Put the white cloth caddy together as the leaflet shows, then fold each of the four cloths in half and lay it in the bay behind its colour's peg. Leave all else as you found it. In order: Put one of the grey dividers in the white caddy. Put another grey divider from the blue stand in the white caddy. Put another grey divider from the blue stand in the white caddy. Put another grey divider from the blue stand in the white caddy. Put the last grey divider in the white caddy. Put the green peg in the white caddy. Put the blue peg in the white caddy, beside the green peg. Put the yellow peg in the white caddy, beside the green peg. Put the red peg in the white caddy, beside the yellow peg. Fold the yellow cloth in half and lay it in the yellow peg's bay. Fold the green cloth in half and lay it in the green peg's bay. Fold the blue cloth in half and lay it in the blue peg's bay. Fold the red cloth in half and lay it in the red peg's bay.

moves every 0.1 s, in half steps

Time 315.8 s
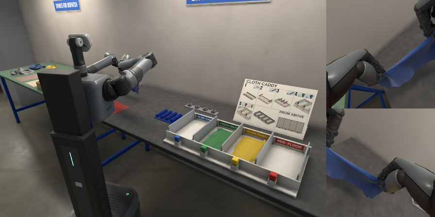C525 R440635685500600500568500574000t515544622i524554626m506558624r487550621e473576590 L404636714500600500432500427000t515459622i524447626m506442623r487452621e327612635

L500500500
hold
hold
hold
hold
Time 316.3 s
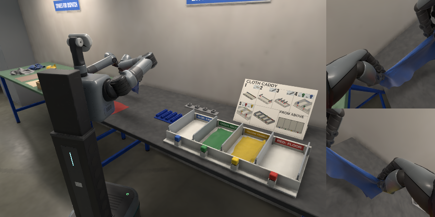C525 R440635685500600500568500574000t515544622i524554626m506558624r487550621e473576590 L404636715500600500432500427000t515459622i524447626m506442623r487452621e327612635

hold
hold
R496496493500502500500 L497496497500502500500
R492492488500504500500 L493494492
R486488481500504500500 L489490487500504500500
R480486477500504500500 L486486483500506500500
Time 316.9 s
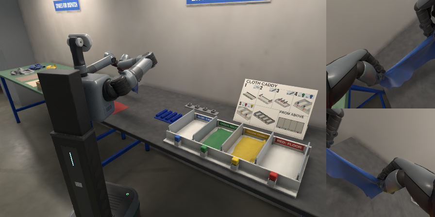C525 R438633683500600500569500572000t515544622i524554626m506558624r487550621e473574590 L403635713500600500431500428000t515459622i524447626m506442623r487452621e325612634

R479484475500506500500 L486482481500506500500e474492498
R479484473500508500500 L486484481500506500500
R476484472500506500500 L484484482500508500500
R476484472499506498500 L483484480500508500500
R478484471497508499500 L483482480500506500500
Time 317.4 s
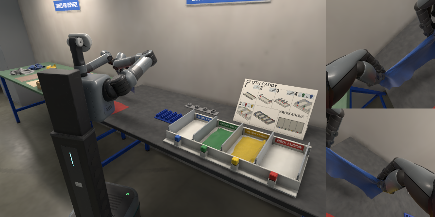C525 R432629676500600501574499568000t515544622i524554626m506558624r487550621e473571589 L399630708500600500426500433000t515459622i524447626m506442623r487452621e318612634

R478484471498508501500 L484482482498506501500
R479484473500506500500m500492496e492482496 L486484481498508501500
R479484473500506500500 L485484480500508500500
R477482474500506500500 L483484480500506500500
R476482472498508501500 L484482482500506500500
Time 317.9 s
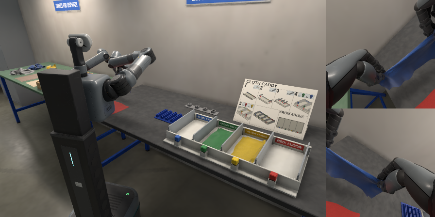C525 R426625668500600500578500563000t514544622i524554626m506558624r487550621e471567588 L394626702500600500422500437000t515459622i524447626m506442623r487452621e313611632

R478484471498508501500 L484484482500508500500
R479486473499506498500 L484484482500508500500
R479484475499506498500 L486484481499506503500
R479486475500506500500 L486486483499504503500
R486488481500504500500 L488488489500504500500
